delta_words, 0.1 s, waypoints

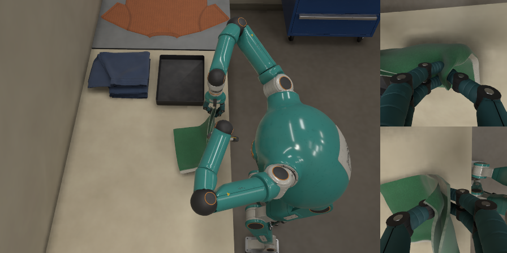R 108 1506 1157, 1 100 1, 100 -1 -7, 0, tips 0 -10 146, 12 7 148, -12 8 148. L 97 1503 982, -12 94 33, -13 31 -94, 0, tips 0 10 146, 12 -7 147, -12 -7 147. Base. Camera 1651, 0 81 58, 100 0 0

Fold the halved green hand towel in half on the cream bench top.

R left 5 down 3 ccw 1 tipright 2 open 1t500518491i500485493m500485493 L left 2 down 4 near 1 ccw 1 close 1t500482492i500512494m500512495 B500500500
